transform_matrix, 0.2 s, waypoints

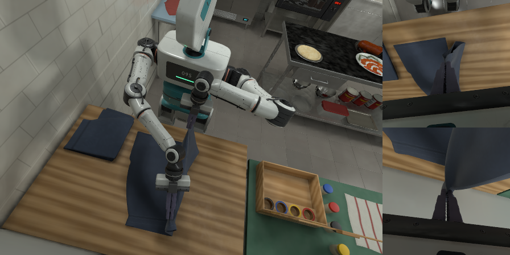R 695 139 990, 69 21 -70, -29 96 0, 4. L 321 90 1091, 11 -3 -99, -10 99 -4, 2. Base. Camera 808 140 1805, -56 -5 -83, -29 94 15
right matrix: -0.667 -0.290 0.686 0.695 -0.203 0.957 0.207 0.139 -0.716 -0.001 -0.698 0.990; gripper: 0.004
left matrix: -0.989 -0.098 0.114 0.321 -0.102 0.994 -0.032 0.090 -0.110 -0.044 -0.993 1.091; gripper: 0.002
base: 0.000 0.000 0.000

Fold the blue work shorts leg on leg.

right matrix: -0.660 -0.291 0.692 0.697 -0.198 0.957 0.213 0.132 -0.724 0.004 -0.689 0.989; gripper: 0.001
left matrix: -0.988 -0.089 0.123 0.322 -0.093 0.995 -0.026 0.078 -0.120 -0.037 -0.992 1.090; gripper: 0.000
